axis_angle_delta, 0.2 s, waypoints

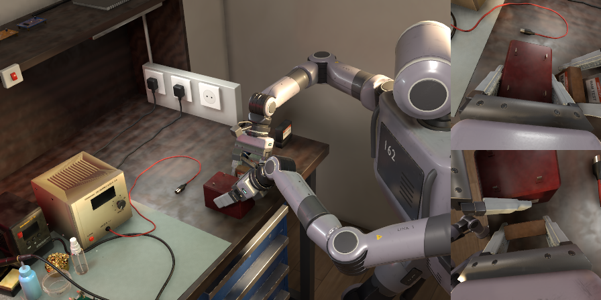R 450 -285 40, 32 34 -88, 72 -70 0, 70. L 513 -221 46, 55 -54 -64, -70 -72 0, 85. Camera 676 1004 1001, -11 -83 -55, -98 18 -8

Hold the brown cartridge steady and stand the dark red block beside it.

right position: 0.0 0.0 0.0; gripper: 5.4
left position: 0.0 0.0 -0.1; rotation: -0.54 -0.82 -0.21 0.2; gripper: 6.6
